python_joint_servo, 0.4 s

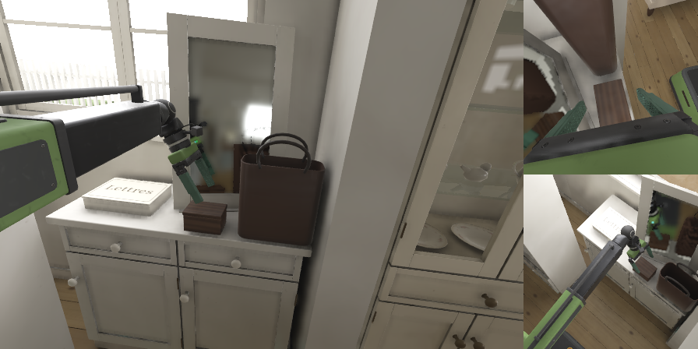R joints -5 285 -28 -92 94, 852 -54 135, 0 -47 -88, -100 0 0, 110. Torso joints 549. Camera 179 -276 471, 93 7 -36, 10 -99 8
arm.servo_j([-0.082, 0.285, -0.487, -1.611, 1.645])
arm.gripper.move(0.110)
torso.move(0.549)

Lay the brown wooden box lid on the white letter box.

arm.servo_j([-0.083, 0.290, -0.487, -1.611, 1.646])
